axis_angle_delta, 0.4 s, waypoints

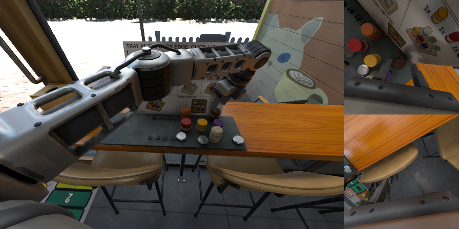R 422 -416 184, 0 0 -100, 0 -100 0, 70. L 558 -39 96, 16 20 -97, 76 -64 0, 52. Base. Head 17 43. Camera 119 24 411, 70 22 -68, 29 -96 0

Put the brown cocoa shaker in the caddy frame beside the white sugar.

right position: 0.0 0.0 0.0
left position: -0.4 0.3 -2.4
base: 0.0 0.0 0.0
head: -0.1 0.0
